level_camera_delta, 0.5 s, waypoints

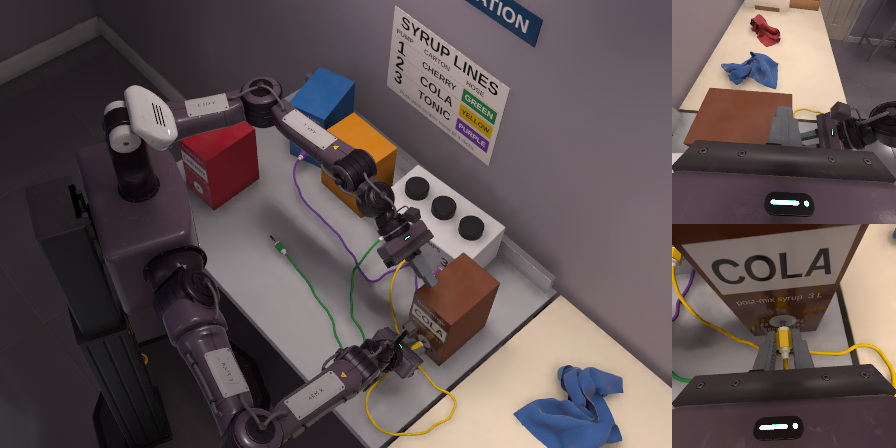R 217 1645 836, 54 69 48, 67 0 -75, 19. L 233 1450 893, 57 50 -65, -75 0 -66, 0. Base. Camera 1704, 2 81 58, 100 -2 0

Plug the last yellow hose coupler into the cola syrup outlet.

R497498508500499499481 L497500510500499500501 B502497496
